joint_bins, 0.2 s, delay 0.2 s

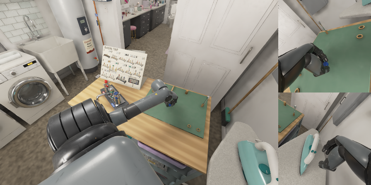R joints 12 46 -12 130 37 -87 30, 527 -238 1108, 0 0 -100, 98 18 0, 34, tips 17 21 123, 26 72 125, 6 72 125, -15 72 121. L joints 3 31 -5 103 32 -63 -1, 563 333 933, 2 0 -100, -98 22 -2, 14, tips 17 -30 123, 25 -61 125, 6 -60 125, -13 -41 61. Torso joints 789. Base. Head 54 45. Camera 99 65 1546, 42 57 -71, 81 -59 0

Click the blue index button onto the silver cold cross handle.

128 128 128 128 128 128 128 92 128 128 128 128 128 128 128 128 128 128 128 128 112 140 149 141 149 123 117 1 128 128 128 128 128 128 128 128 128 128 128 128 128 128 128 128 128 128
